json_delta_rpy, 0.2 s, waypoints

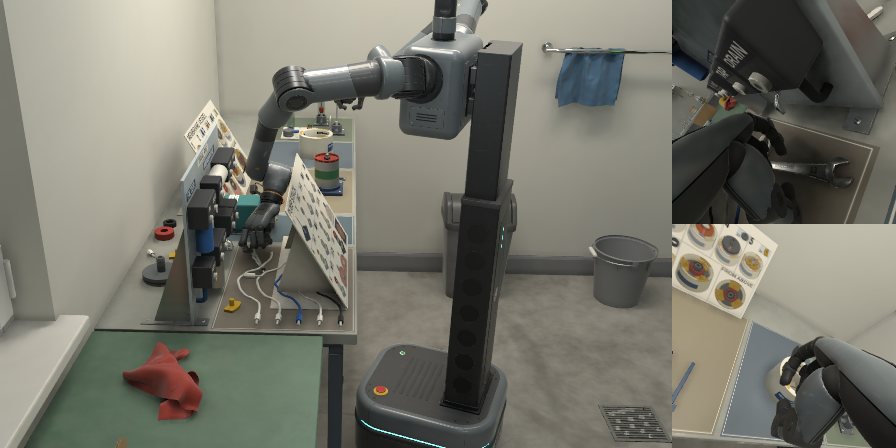R 479 -420 222, 0 0 -100, 100 0 0, 7, tips 17 30 108, 25 63 109, 6 44 75, -13 40 67. L 442 377 21, -14 12 -98, -14 -99 -10, 20, tips 17 -21 108, 26 -72 109, 6 -44 75, -13 -40 66. Base. Camera -447 2035 949, 34 -85 -41, -93 -37 1

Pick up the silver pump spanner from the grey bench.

{"right": {"rotation": {"roll": 0.0, "pitch": 0.0, "yaw": -0.1}, "thumb": {"thumb_x": 0.0, "thumb_y": -0.6, "thumb_z": 0.0}, "index": {"index_x": -0.4, "index_y": 0.3, "index_z": 0.4}, "middle": {"middle_x": 0.0, "middle_y": 0.0, "middle_z": 0.1}, "ring": {"ring_x": -0.1, "ring_y": 0.0, "ring_z": -0.1}}, "left": {"position": {"x": -0.2, "y": 2.8, "z": -1.1}, "rotation": {"roll": -0.4, "pitch": -2.0, "yaw": 2.6}, "thumb": {"thumb_x": 0.4, "thumb_y": -0.5, "thumb_z": 0.1}, "index": {"index_x": -0.4, "index_y": -0.2, "index_z": 0.1}, "middle": {"middle_x": 0.0, "middle_y": 0.0, "middle_z": 0.1}, "ring": {"ring_x": 0.0, "ring_y": 0.0, "ring_z": 0.1}}}
